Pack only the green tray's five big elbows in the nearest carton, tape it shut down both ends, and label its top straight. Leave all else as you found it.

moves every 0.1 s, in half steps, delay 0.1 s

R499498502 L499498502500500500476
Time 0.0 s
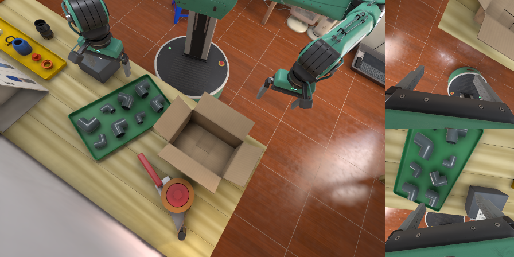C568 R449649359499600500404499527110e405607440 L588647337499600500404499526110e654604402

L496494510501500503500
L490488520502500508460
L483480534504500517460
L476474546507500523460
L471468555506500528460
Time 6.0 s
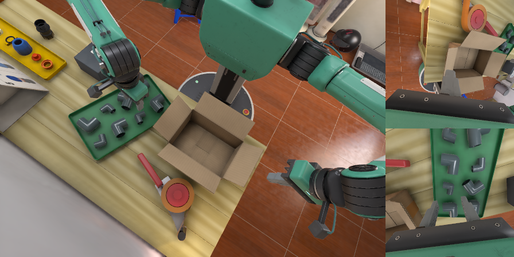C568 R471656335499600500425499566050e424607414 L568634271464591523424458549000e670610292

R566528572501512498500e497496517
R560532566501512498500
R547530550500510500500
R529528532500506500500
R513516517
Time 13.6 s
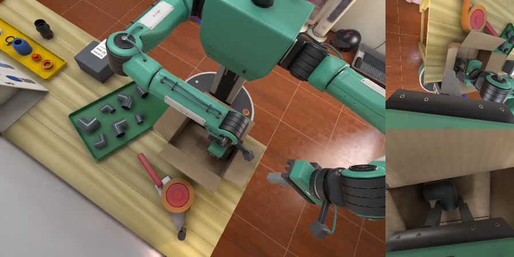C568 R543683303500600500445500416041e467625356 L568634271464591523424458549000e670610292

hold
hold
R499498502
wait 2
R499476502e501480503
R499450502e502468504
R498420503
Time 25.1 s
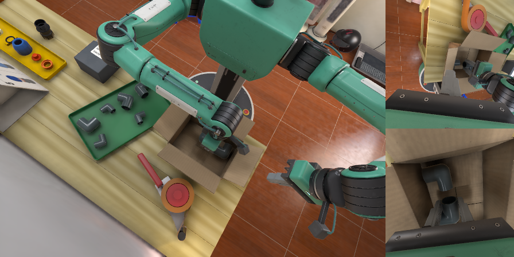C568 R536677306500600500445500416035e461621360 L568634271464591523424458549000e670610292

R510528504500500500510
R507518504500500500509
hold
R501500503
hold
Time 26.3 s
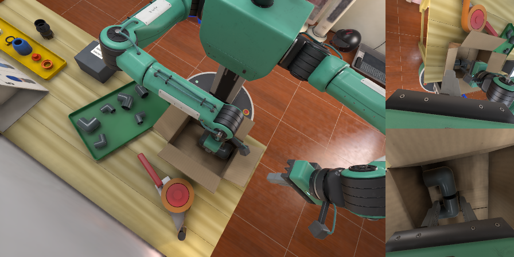C568 R538678306500600500445500416044e462622359 L568634271464591523424458549000e670610292

R483398516500504500500
R466406528500508500503
R444424545500510500500
R429444557500510500500
R421462564500510500500e431486566
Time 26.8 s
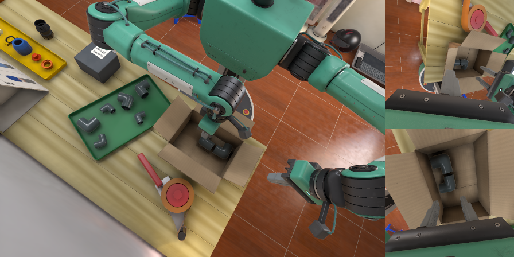C568 R530654313500600500440500420047e457610366 L568634271464591523424458549000e670610292

R417474566500508500500e431490573
R415482569502510501500e431498577
R415490569502510501503e433506581
R415496569500510500500e436512585
R415502569500510500500e440516590
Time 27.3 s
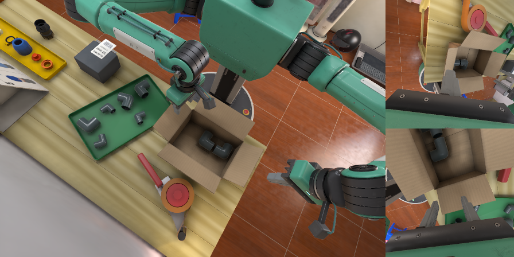C568 R507649330500600499433500425050e438608386 L568634271464591523424458549000e670610292

R415508569502510501500e446518591
R416514568502510501500
R417522566500510500500
R418530564500510500500
R425544560502508501500
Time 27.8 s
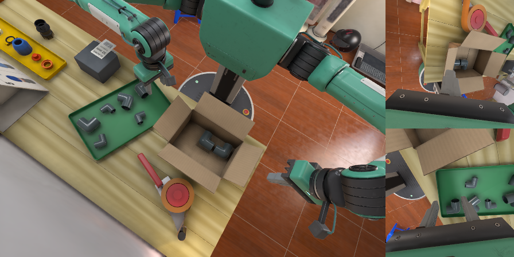C568 R484653348500600499427500432050e423614412 L568634271464591523424458549000e670610292

R439554549502508501500
R460554534500508500500e486530557
R478542520500506500500
R492522509
R498506503
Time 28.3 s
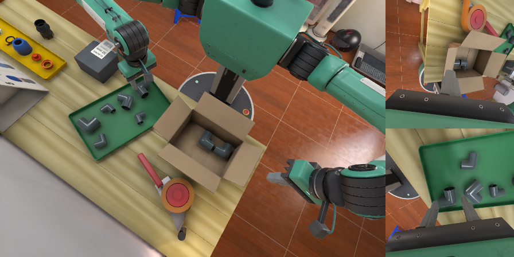C568 R472666357500600500422500437050e417623431 L568634271464591523424458549000e670610292

hold
hold
R501522503
R501546503
R501562503
R501564503
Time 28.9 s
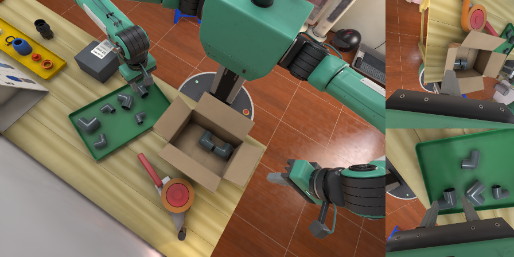C568 R472671358500600500422500437050e417626432 L568634271464591523424458549000e670610292

R502558504
R502548504
R501526503
hold
hold
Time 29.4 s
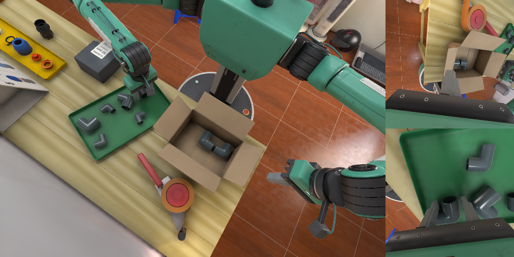C568 R472685358500600500422500437050e416632432 L568634271465591523424458549000e670610292

R502498501500500500460
R500500500500500500460
R499500502500500500460
R501498503500500500490
R501496503500500500490
R502476501500500500490e501480498
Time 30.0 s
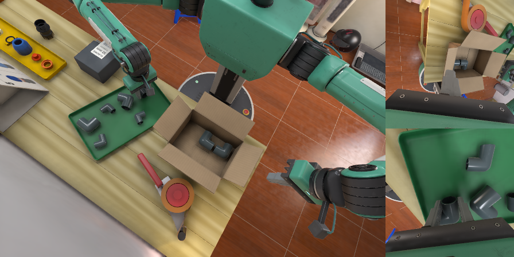C568 R472685358500600500422500437035e416632432 L568634271464591523424458549000e670610292

R502450501e503472495
R507422497500498500500e506464487
R514404490500494500500
R530402474500490500500
R549410460500490500500
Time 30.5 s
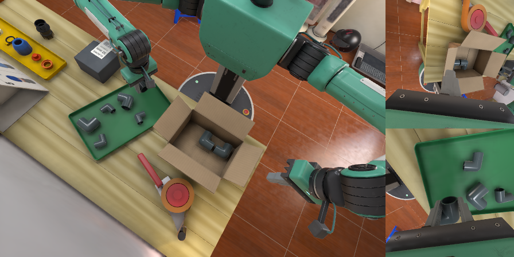C568 R474670357500600500424500435035e417625430 L568634271465591523424458549000e670610292

R563424447500488500500
R572436441500488500500
R576446439500488500500e545454401
R578454435499488502500
R581462435497488501500
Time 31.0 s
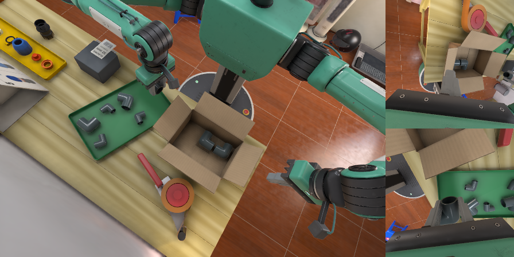C568 R490651342500600501431501428035e426612407 L568634271465591523424458549000e670610292

R582470433498488499500
R583480431498488499500e566480409
R584492430500490500500e570484414
R578512435498490499500e565500422
R568532443498488499500e556514433
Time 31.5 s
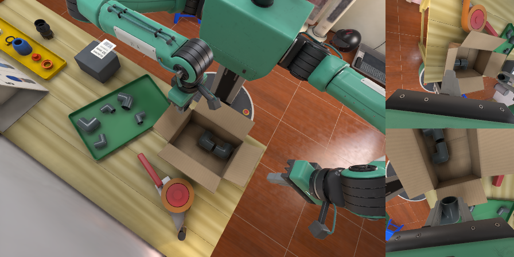C568 R512644323500600501439500421035e443605382 L568634271465591523424458549000e670610292

R545542462498490499500
R523542481498494499500
R508524495
R502508501
hold
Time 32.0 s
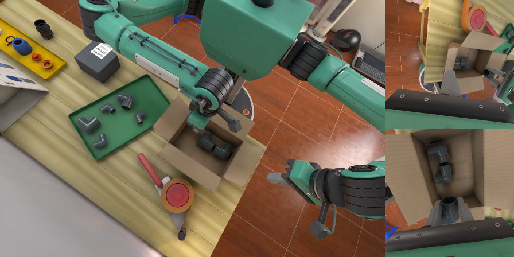C568 R524653314500600500445500416035e451609371 L568634271465591523424458549000e670609292

hold
R498516503
R498536503
R499560502
R501578503e495538492
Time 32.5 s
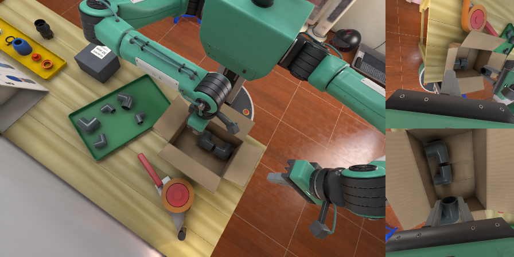C568 R524658314500600500445500416035e451612371 L568634271464591523424458549000e670610292

R501586503
R501582503499500502500
R501566506
R503548507
R502536508
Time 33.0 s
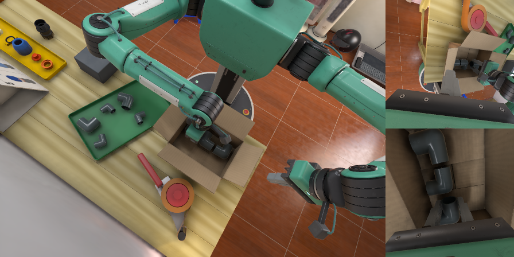C568 R524679314499600500445500416035e450622369 L568634271464591523424458549000e670610292

R504528509500500500510
R502514508500500500509
hold
R499498502
hold
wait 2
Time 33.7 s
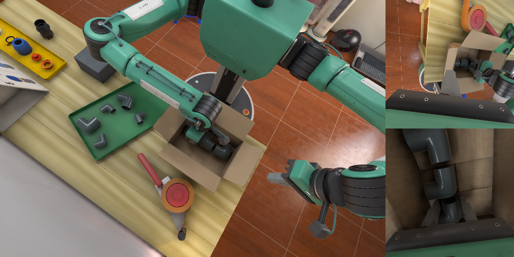C568 R525684315499600500445499416044e449626368 L568634271464591523424458549000e670610292

R499476502
R499452502e503472502
R501426503e504458505
R498406503e505452508
R488396509500496500500e498452515
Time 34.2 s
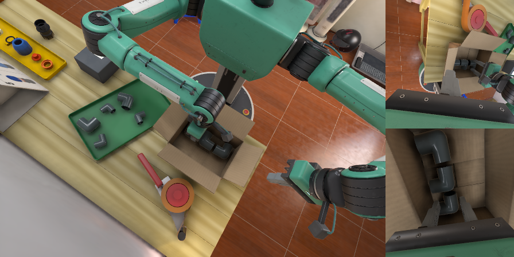C568 R525673315499600500445499416044e450620369 L568634271464591523424458549000e670610292

R473400516500492500503e491456523
R450418528500490500500e470468540
R429438538500488500500e454482556
R415462546501486498500e446496565
R408480549500486500500
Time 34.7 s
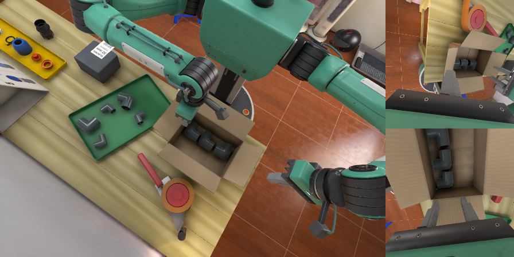C568 R512651321500600499452499412047e444610379 L568634271464591523424458549000e670610292

R405494551500488500500
R405502551502488501503
R405508551502488501500
R406514550500488500500e453524586
R406520550500488500500e460522588
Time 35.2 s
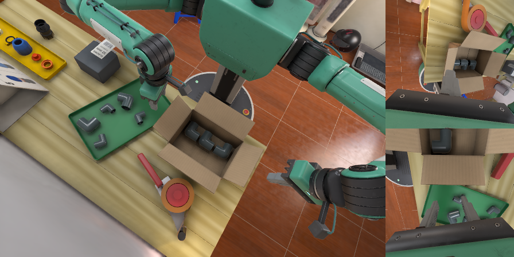C568 R487651334500600500463500407050e428615400 L568634271464591523424458549000e670610292

R408522549500488500500
R408526549500488500500
R409530547499488502500
R413536545499488502500
R423540541500488500500
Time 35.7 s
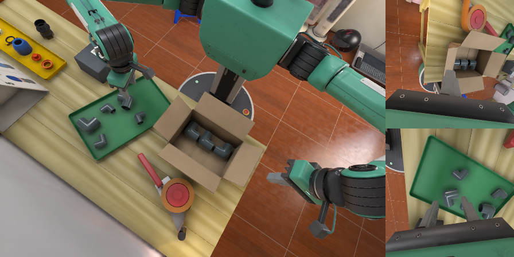C568 R462659347500600499474499403050e418623424 L568634271464591523424458549000e670610292

R441538534500492500500
R462530523501494503500e496510537
R482514510
R495502504
R502498501500500500500
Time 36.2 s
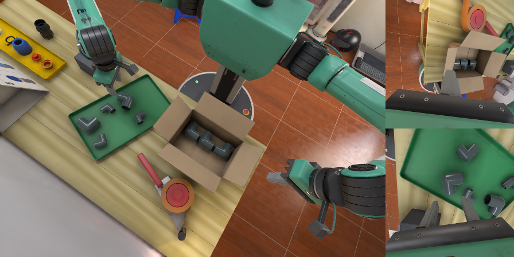C568 R450666353499600500480500402050e416628437 L568634271464591523424458549000e670610292

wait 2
R499498502
R501510503
R501532503
R502554501499500497500
R502566501
